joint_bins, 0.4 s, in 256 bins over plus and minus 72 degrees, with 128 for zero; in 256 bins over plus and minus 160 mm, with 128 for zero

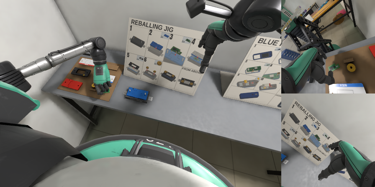R joints 67 45 -57 130 -131 102 -111, 418 -100 298, 0 0 -100, 100 0 0, 96, tips 15 -12 123, 21 106 124, 4 106 125, -13 107 122, -28 104 102. L joints 44 51 -58 83 89 -106 -135, 360 300 42, -1 0 -100, 95 31 0, 30, tips 16 -15 109, 16 -76 108, 6 -43 74, -9 -41 66, -22 -39 59. Torso joints 348. Base. Camera 81 17 568, 48 13 -86, 25 -97 -1

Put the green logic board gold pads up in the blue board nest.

128 128 128 128 128 128 128 255 128 128 128 128 128 128 128 128 128 128 128 128 128 128 128 128 127 128 127 128 128 127 54 128 123 127 128 130 127 128 128 127 128 128 128 128 128 128 128 128 128 128
